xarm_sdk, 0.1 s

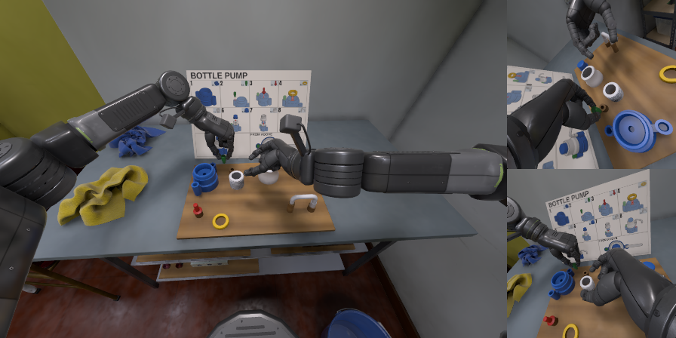R 477 -16 146, 18 76 -63, 97 -24 -2, 27, tips 15 18 125, 15 75 126, 7 44 75, -10 40 66, -21 39 60. L 576 68 91, 0 0 -100, 7 100 0, 1, tips 18 -35 125, 17 -60 126, 7 -44 64, -9 -41 57, -21 -41 52. Base. Head -3 37. Camera 152 -5 461, 70 -4 -72, -5 -100 1
right.set_servo_cartesian([477.0, -15.9, 146.0, -178.2, -51.0, 74.6])
right.set_gripper_position(236)
right.move_thumb(14.8, 18.1, 124.8)
right.move_index(15.3, 75.5, 125.8)
right.move_middle(6.5, 44.0, 74.5)
right.move_ring(-9.8, 39.9, 66.4)
right.move_little(-21.2, 38.5, 59.6)
left.set_servo_cartesian([575.7, 67.8, 91.2, -179.8, 0.0, 176.0])
left.set_gripper_position(12)
left.move_thumb(18.1, -35.3, 124.6)
left.move_index(17.0, -59.6, 125.8)
left.move_middle(6.8, -43.7, 63.9)
left.move_ring(-9.4, -40.7, 57.1)
left.move_little(-21.3, -40.6, 52.1)
base.move(0.0, 0.0, 0.0)
head.move(-2.7, 37.3)

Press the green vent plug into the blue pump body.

right.set_servo_cartesian([474.6, 39.0, 135.5, -178.5, -48.3, 63.6])
right.move_thumb(14.9, 17.8, 124.8)
right.move_ring(-9.9, 40.1, 65.8)
right.move_little(-21.0, 38.4, 59.5)
left.set_servo_cartesian([577.4, 96.9, 91.5, -179.8, -0.1, 162.3])
left.set_gripper_position(0)
left.move_thumb(18.1, -48.3, 120.2)
left.move_index(18.1, -46.0, 120.3)
left.move_middle(6.8, -44.6, 63.3)
left.move_ring(-9.9, -41.3, 56.5)
left.move_little(-21.1, -40.9, 51.1)
base.move(0.0, 0.1, 0.0)
head.move(-2.8, 37.3)
